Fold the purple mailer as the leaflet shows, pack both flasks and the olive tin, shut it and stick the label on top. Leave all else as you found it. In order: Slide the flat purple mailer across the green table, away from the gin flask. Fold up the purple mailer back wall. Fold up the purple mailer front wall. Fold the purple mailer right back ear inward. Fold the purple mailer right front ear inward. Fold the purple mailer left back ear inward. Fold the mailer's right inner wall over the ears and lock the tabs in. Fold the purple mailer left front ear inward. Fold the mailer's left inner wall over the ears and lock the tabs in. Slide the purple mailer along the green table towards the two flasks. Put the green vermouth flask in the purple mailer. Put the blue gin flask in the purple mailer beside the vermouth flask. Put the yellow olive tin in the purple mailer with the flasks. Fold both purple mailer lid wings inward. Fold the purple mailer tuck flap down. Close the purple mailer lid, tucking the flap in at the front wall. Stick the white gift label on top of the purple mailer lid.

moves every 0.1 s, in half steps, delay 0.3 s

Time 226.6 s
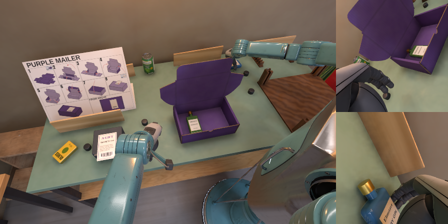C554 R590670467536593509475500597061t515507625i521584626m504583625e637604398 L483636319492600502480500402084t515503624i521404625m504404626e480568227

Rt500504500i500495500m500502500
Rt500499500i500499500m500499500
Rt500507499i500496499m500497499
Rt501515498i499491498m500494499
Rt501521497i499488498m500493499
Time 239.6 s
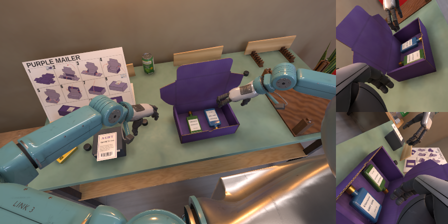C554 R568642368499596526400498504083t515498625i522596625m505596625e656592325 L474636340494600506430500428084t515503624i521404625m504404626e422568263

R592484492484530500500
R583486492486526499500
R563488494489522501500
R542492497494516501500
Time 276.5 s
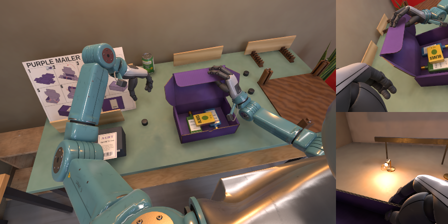C554 R541624393422507562500401510000t514552621i521564625m504570629e620627308 L470620366501599488433492426053t515487625i521419625m504419626e443595290

Rt501496501i500499500m500497499
Ri500498499m500496498
Rt500490501i500501499m500497497
Rt500479502i500506498m500497495
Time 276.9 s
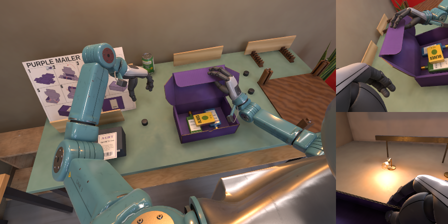C554 R541627392422509562499401512008t515551621i521571626m504578631e620628308 L471620366501599488433492426063t515492625i521414625m504414625e443595290

Rt500473503i500513499m500500495
Rt500472502i499518498m500504495
Rt500476501i499522498m500508496
Rt500483500i499517498
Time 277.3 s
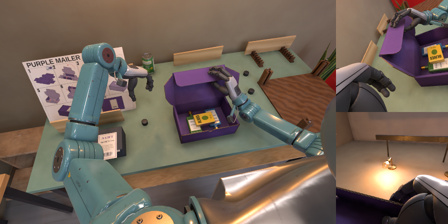C554 R541627392422509561498401513033t515532623i521579625m504582627e620628308 L470620366501599488433492426063t515492625i521414625m504414625e443595290

Rt499485500i500503501
Rt498488500i501493502
R499504503t498490500i501490502
Rt498497500i500497501m500499501
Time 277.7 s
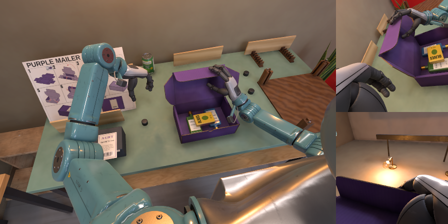C554 R541628392422510561498401513069t517511624i520600624m504592623e621628308 L470620366501599488433492426063t515492625i521414625m504414625e443595290

R501502502t499509500i500496501m500497502
R503486489494500497500t499520498i500490501m500493502
R506464474486500496500t501530495i499482500m500489500
R512450461479502496500t501525495i499484500
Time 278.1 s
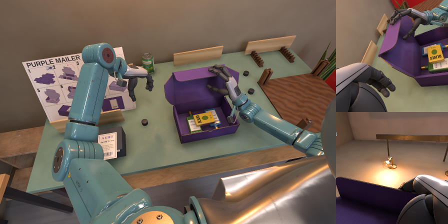C554 R541628392422510561498401513070t516508625i521593626m504592624e621628307 L470620366501599488433492426063t515492625i521414625m504414625e443595290

R518444455475502496500t499483501i500501499m500500501
R526442453469500494500i501508499m500504501
R534440454467498494500
R529448461464498493500i500503500
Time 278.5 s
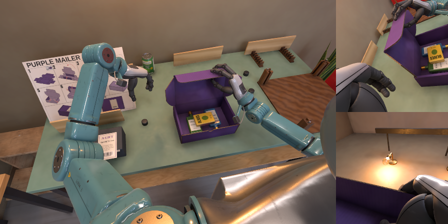C554 R543619384423521560495404527033t516532622i520577626m504582624e630631298 L470620366501599488433492426063t515492625i521414625m504414625e443595290

R518458471464500493500
R509466483464500493500
R504470491464500493500
R503474494464500493500
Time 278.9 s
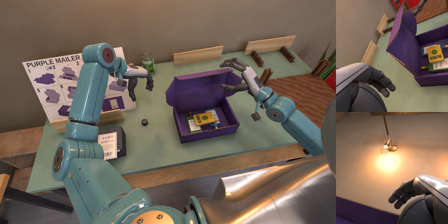C554 R549608376424540551489415551063t515508624i521586625m504586625e635632289 L471620366501599488433492426063t515492625i521414625m504414625e443595290

R502476495462500494500e479494532
R501476493461500492500e482490545
R502474495463500491500
R504476495465500490500
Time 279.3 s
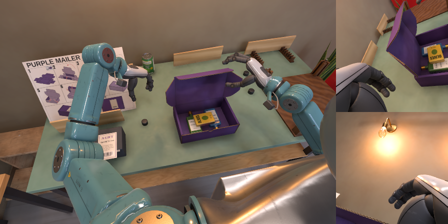C554 R550603373426556537485433573064t515507624i521586626m504586625e631632293 L470620366501599488433492426063t515492625i521414625m504414625e443595290

R504478500465498487500
R510486510474490482500
R515492523485482477500
R519498530492476473500
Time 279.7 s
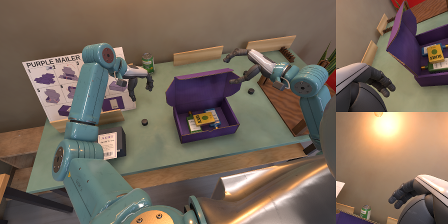C554 R551598372431569520481456588064t515507624i521586626m504586625e627628306 L470620366501599488433492426063t515492625i521414625m504414625e443595290

R520500532496474472500
R520500532499474473500
R520502532500474472500
R521502534500474472500
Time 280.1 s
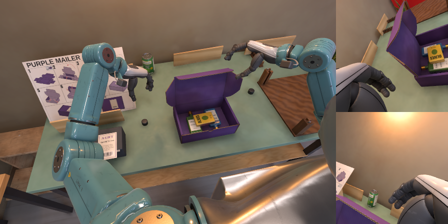C554 R555598377443582504460468586064t515507624i521586626m504586625e631617319 L471620366501599488433492426063t515492625i521414625m504414625e443595290

R520502535499474473500 L502498503
R519502533499474473500 L512484521498498501500
R519504533500474472500 L524470542497496502500
R519504533500476472500 L539458561497494504500
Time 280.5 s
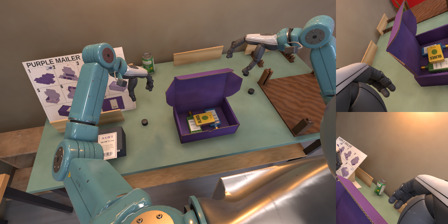C554 R560598384462592494438479576064t515507624i521586626m504586625e633606329 L471619366501599488433492426063t515492625i521414625m504414625e443595291

R519504533500476472500 L551454566499494503500
R519502530500474472500 L567464554498496501500
R518506531499474473500 L576482537
R510520531500476475500 L568494524
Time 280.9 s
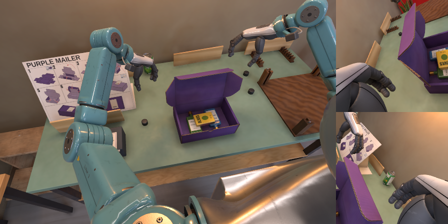C554 R565599390483598489422494562064t515507624i521586626m504586625e630595337 L478612378500599486436489424063t515492625i521414625m504414625e452588303

R503534530500480479500 L549498514
R494540522502488487500 L526500506
R489540513502496495500
R492526507
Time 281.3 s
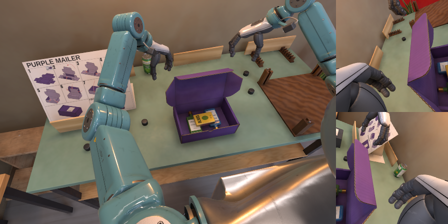C554 R568604397503599486412509547064t515507624i521586626m504586625e624586342 L492609384500599485437489423063t515492625i521414625m504414625e461585310

L499500498
hold
hold
R487526489501500502500 L515524494502502499500
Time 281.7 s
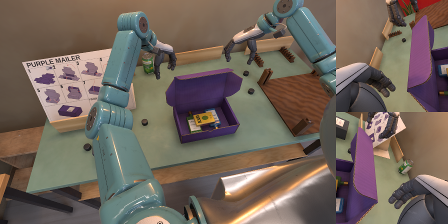C554 R567609399506599487412511546064t515507624i521586626m504586625e622587342 L493609384500599486437489423063t515492625i521414625m504414625e461585310

R477552479502498503500 L528550489503504498500
R482568476500496504500 L526568485503504498500
R493570476502498503500 L515572482503502498500
R498558469504502507500 L515560473506498494500
R500540459506508515500 L518540462510492490500
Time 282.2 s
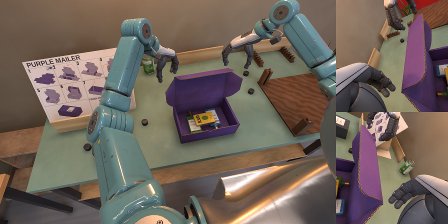C554 R564616396504599488411509545064t515507624i521586626m504586625e623593339 L497616382501599487435491424063t515492625i521414625m504414625e461592307

R501522449510514522500 L519522453516486484500
R500514443513518527500 L521512447522482478500
R487512441515518531500 L532512450526482476500t500500499
R477516442515514531500 L543516455527486478500
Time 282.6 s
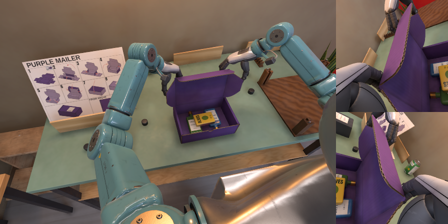C554 R563627389496600492412501548064t515507624i521586626m504586625e631606330 L500627376506600494438499422063t515493625i521414625m504414625e457604296

R477522447518504531500t501501501 L542522460528494480500
R484528452519496530500 L534526463529502479500t501498500
R496532456520490528500t502503501 L521532460530510481500t502497500
R505536460520484528500i501499500 L511536462531516482500
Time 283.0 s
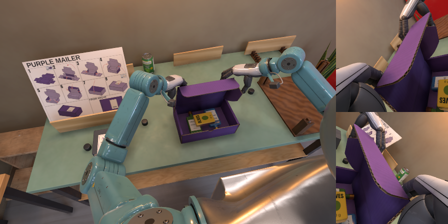C554 R560630377474596505421476557066t514506624i520586625m504586625e639619314 L508630367522597514449524417065t514494624i521414625m504414625e454617279

R508538466520480528500t503503500 L505538465530520483500t502496501
R509540472518480524500 L501540469525520484500
R510536481514482520500t502503500 L499534478520518486500
R507526487511486515500 L497526486513514490500
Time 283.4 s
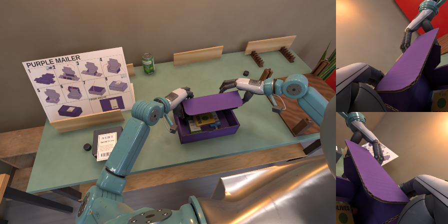C554 R559636368453587516424452544065t514506625i521587625m504586625e647624299 L513636359537587533448549430065t514494624i521414625m504414625e451622263

R503514494505492509500t502503499i501498500 L499514494507508496500t502498500i500502501
R501506497501496502500 Lt502498500
Ri501497500
Ri500497500 Li500503500
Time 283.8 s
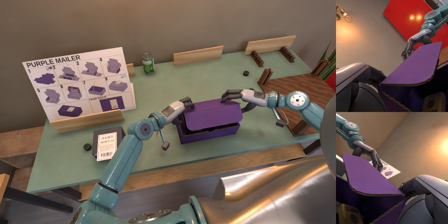C554 R560642365440578517428438531064t515507625i521587625m504586625e649625294 L513642355548579539445561443063t515492625i521413625m504414625e450622258

R502498499499500498500i500497500
R516492496493504492500i500496500
R532486491486506483500t501502501
R542480490482508476500
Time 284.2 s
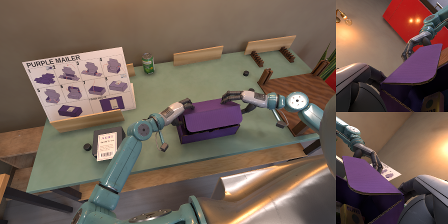C554 R560643365440578517427438530064t516508624i522587625m504586625e649625294 L513642355548578539445562444063t515492624i521413626m504414625e450622258

R546476488478510473500t499499501 Li500502499
R537472484476514477500t499498500 Lt501498500
R522468478473518481500
R507464475472520486500e502492512 L500500500502500499500
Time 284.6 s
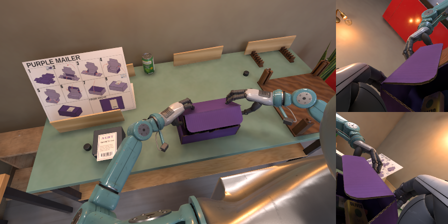C554 R567640363452587511422452539061t517510625i522585625m504586625e657618297 L513642355548579539445562444063t516492625i521414626m504414625e450622258

R497462474472524491500i499500500 Lt500499500
R492464470470524492500i499502500
R491464471471524493500
R483472473472526495500i500502500 Li500501501
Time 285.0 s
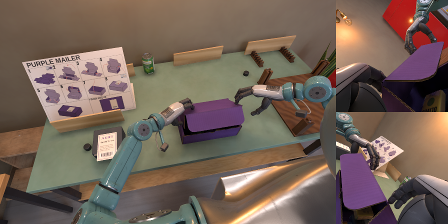C554 R572632356465594497424474560062t516508624i521584625m504586625e659615300 L513642355548578539445562444062t516492624i521414625m504414625e450622258

R473480476472526495500
R458490482472526500500 Lt499499500
R447500486473528501500
R441508489474528503500 Lt499500500
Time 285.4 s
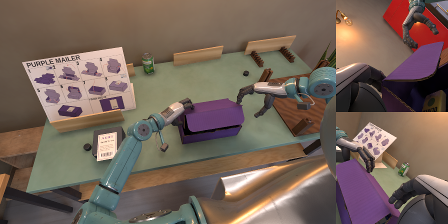C554 R569626351468593485435489575063t516508624i521586625m504586625e654616305 L513642355548578539445562444063t516492624i521414625m504414625e450622258

R441510497476526502500
R445516517479520503500
R452522534482514505500
R461524540490510506500
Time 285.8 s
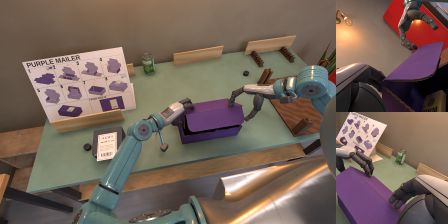C554 R557626348463589474452505587063t516508624i521586625m504586625e641621310 L513642355548578539445562444063t515492624i521414626m504414625e450622258

R469524536500508504500
R484524516517504506500 Lt501499500
R496524497530500508500
R501522490536500507500 Li500501500
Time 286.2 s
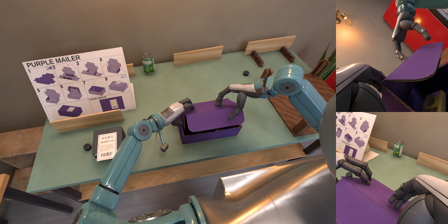C554 R547630354457585469460514591064t516508624i521586625m504586625e632622313 L513642355549578539445562444063t515492624i521414626m504414625e450622258

R502526492539500508500t499500500 Li500500499
R502532495539500508500
R502536499538500506500t498501500
R501536502533500506500 L500500500
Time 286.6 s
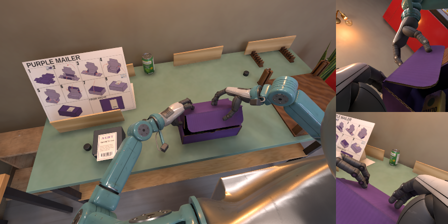C554 R546635355453587487461492592064t516507624i521586625m504586625e636627303 L513642355548578539445562445063t515493624i521415626m504414625e450622258

R500534504526500506500t497502500 L498498501
R500532504507500501500 L493482499i500499501
R501530506489500497500 L482464496
R502528503476500495500m500498500 L463460487t500501500
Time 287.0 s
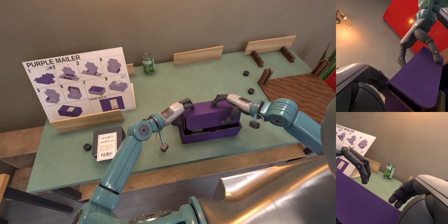C554 R546642356448585509462467586065t516506624i521586625m504587625e640630291 L513642355549578539445562445063t515492624i521415625m504414625e450622258

R503524496468500493500t497504500m500495500 L446466478t500501500
R503520485463500491500t498505500 L438478471
R505514476463500491500m499493501 L439488470
R506512469461500492500t500506500m499490501 L452492476
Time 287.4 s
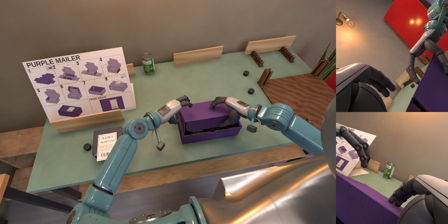C554 R546646356449586503462474589068t515505624i521586625m505590625e639629294 L507635353548578540445562444063t515492624i521413626m504414625e444617254

R507510464463500491500m498489500 L465494483
R507510464466498492500t502500500m499492500 L482498492
R506510467468498493500t502498500
R505510476472500495500 L500500500
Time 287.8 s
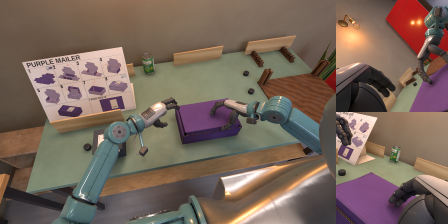C554 R547649350453586481461499592062t513510624i521586625m505587626e638628298 L496632347549578540445562445063t515492624i521414626m504414625e440614247

R503508485479500496500m499500500
Rt500499500m499501500
R502508495495500498500m499503500
Rm499503501
